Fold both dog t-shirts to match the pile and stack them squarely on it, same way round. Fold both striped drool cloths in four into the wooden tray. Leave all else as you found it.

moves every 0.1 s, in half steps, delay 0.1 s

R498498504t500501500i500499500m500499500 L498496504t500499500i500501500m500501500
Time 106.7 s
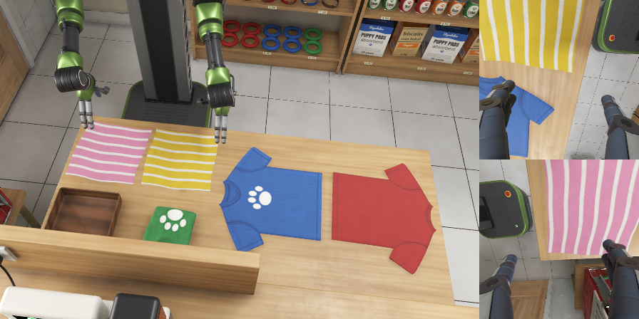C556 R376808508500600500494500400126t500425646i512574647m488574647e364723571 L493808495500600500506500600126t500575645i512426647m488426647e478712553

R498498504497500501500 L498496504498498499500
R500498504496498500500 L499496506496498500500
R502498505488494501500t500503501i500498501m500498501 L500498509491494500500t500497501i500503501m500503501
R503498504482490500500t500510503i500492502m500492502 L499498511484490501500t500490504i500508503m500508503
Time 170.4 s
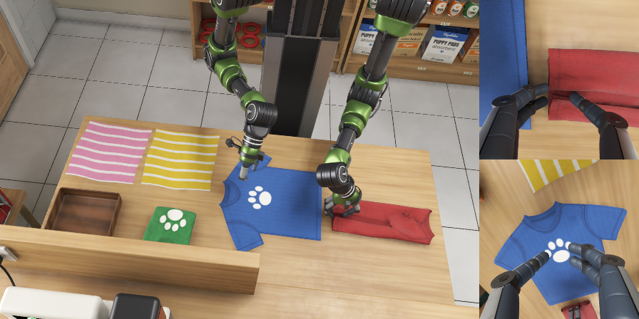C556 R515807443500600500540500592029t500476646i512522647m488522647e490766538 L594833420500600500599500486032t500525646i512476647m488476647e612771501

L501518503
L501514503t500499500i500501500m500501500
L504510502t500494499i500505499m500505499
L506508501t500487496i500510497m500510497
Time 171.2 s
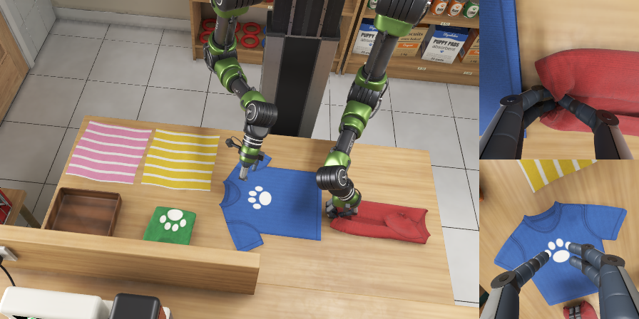C556 R515807443500600500540500592029t500476646i512522647m488522647e490766538 L595837420500600500599500486000t500506639i512490642m488491642e612771501

L511500501t500492497i500509497m500508498
L511500501t500489495i500511496m500510497
L511500501t500487494i500513495m500512496
L511500501t500485493i500514495m500513495
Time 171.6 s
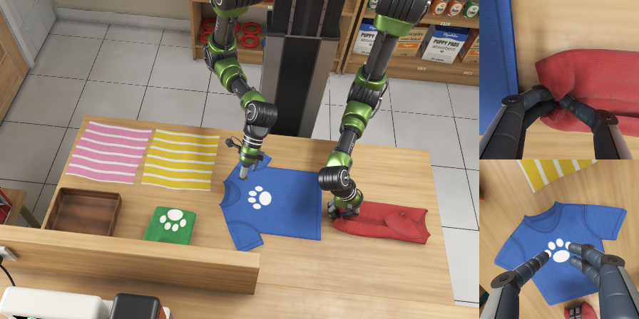C556 R515807443500600500540500592029t500476646i512522647m488522647e490766538 L596836420499600500599501486000t500506640i512491643m488492643e612771501

L512502499t500483492i500516494m500514494
L512502499t500483491i500517493m500515493
L512502499t500482490i500517492m500516493
L511502501i500518492
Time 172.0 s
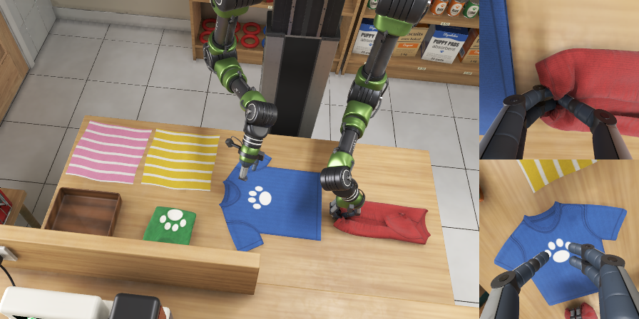C556 R515807443500600500540500592029t500476646i512522647m488522647e490766538 L597836419499600500599501486000t500506641i512491644m488492644e612771501

L511502501
L509504500
L507504499t500481489m500516492
hold
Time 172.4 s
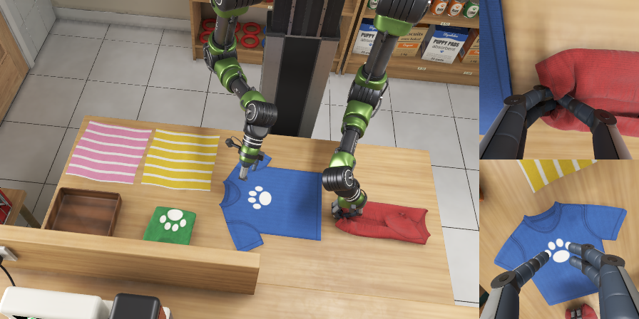C556 R515807443500600500540500592029t500476646i512522647m488522647e490766538 L599836419499600500599501486000t500506641i512491644m488492644e612771502

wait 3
L504500502
L504494502
L505486503501500503500
L506478501500500504500
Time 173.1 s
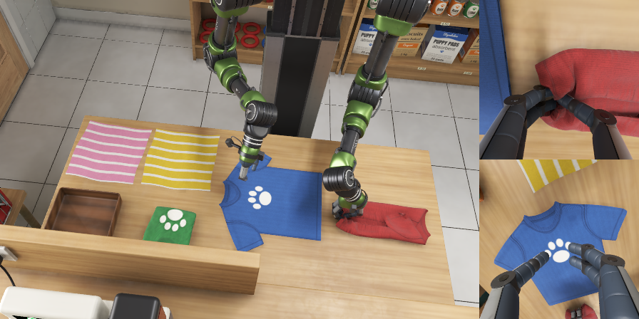C556 R515807443500600500540500592029t500476646i512522647m488522647e490766538 L599836419499600500599501486000t500506641i512491644m488492644e612771502

L506470501501500507500
L506464501
L506460501501500507500
L506460501501500507500
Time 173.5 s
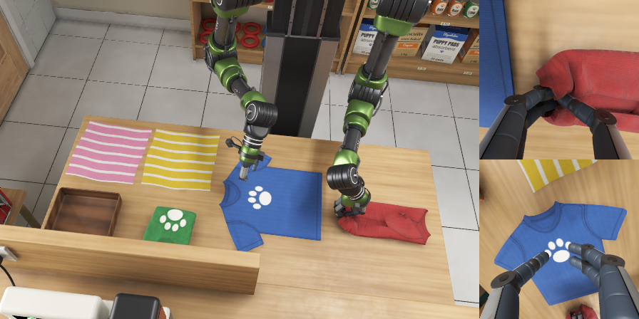C556 R515807443500600500540500592029t500476646i512522647m488522647e490766538 L600832419497600500599503486000t500506641i512491645m488492644e613771503

L507462499501500507500
L507466499501500507500i500518491
L506472501
L504480502
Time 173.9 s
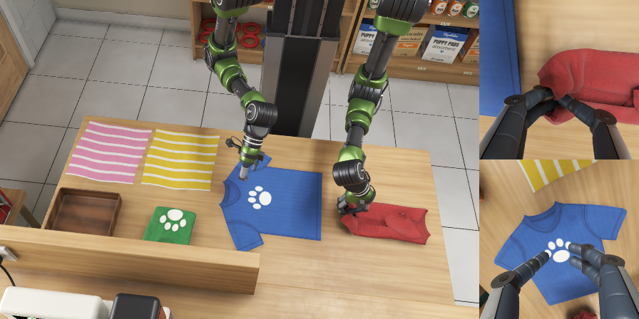C556 R515807443500600500540500592029t500476646i512522647m488522647e490766538 L601827419493600501599507486000t500506641i512491645m488492644e613771503

L504488502
hold
hold
hold
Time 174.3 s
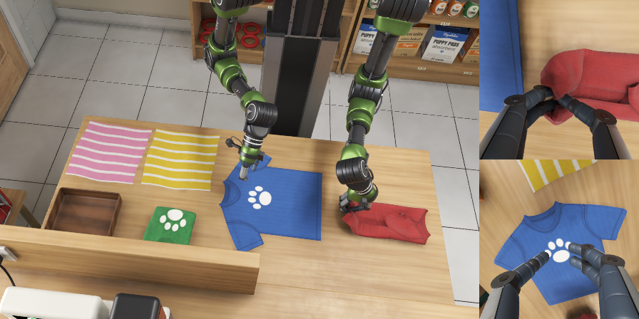C556 R515807443500600500540500592029t500476646i512522647m488522647e490766538 L602824419492600501599508486000t500506641i512491645m488492644e613771503

L499498502
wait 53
L502496501501500503500
L504490500
L509482500500500504500
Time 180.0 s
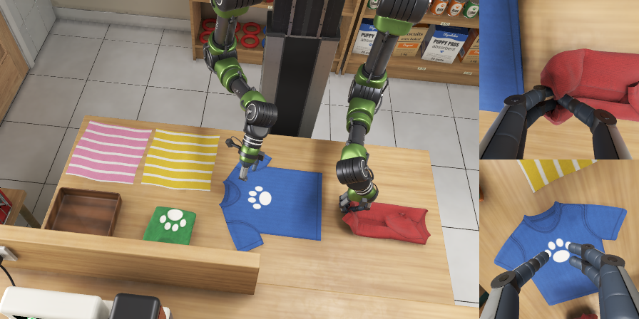C556 R515807443500600500540500592029t500476646i512522647m488522647e490766538 L601824419491600501599509486000t500506641i512491645m488492644e613771503

L511474501500500504500
L515466501501500507500
L518458500501500507500
L523454499502500510500
